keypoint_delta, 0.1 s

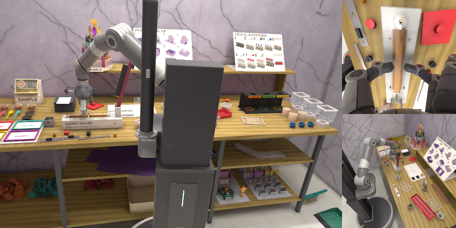R -459 650 1432, 0 100 0, -21 0 98, 24, tips 0 -25 158, 30 123 159, 0 22 160, -30 124 157. Base. Camera 739, 3 40 92, 100 -7 0

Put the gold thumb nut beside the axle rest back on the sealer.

R500491500498500507501501493t500503499i500499501m500495498r500496504
